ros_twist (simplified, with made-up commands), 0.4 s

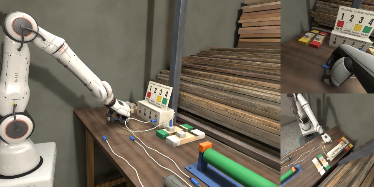R 515 268 -2, -7 42 -91, 99 17 0, 4, tips 25 48 154, 25 85 156, 9 62 105, -14 57 94, -31 56 84. Base. Camera 266 -809 443, 33 91 -24, 94 -33 5

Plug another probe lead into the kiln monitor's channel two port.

twist: {linear: {x: 0.000, y: 0.000, z: 0.000}, angular: {x: 0.00, y: 0.00, z: 0.00}}
gripper: {position: 0.000}
thumb: {thumb_x: -0.001, thumb_y: 0.007, thumb_z: 0.000}
index: {index_x: 0.001, index_y: -0.007, index_z: 0.001}
middle: {middle_x: 0.000, middle_y: 0.000, middle_z: 0.000}
ring: {ring_x: 0.000, ring_y: 0.000, ring_z: 0.000}
little: {little_x: 0.000, little_y: 0.000, little_z: 0.000}
cmd_vel: {linear: {x: 0.000, y: 0.000}, angular: {z: 0.000}}
